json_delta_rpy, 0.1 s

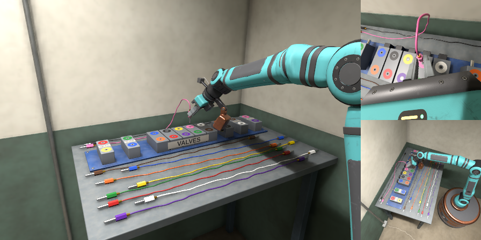R 894 -64 125, 63 26 -73, 37 -93 0, 14. Base. Camera 11 512 452, 82 -48 -32, -50 -86 0

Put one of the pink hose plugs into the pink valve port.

{"arm": {"position": {"x": -0.7, "y": -0.6, "z": -6.3}, "grip": 0.00}}
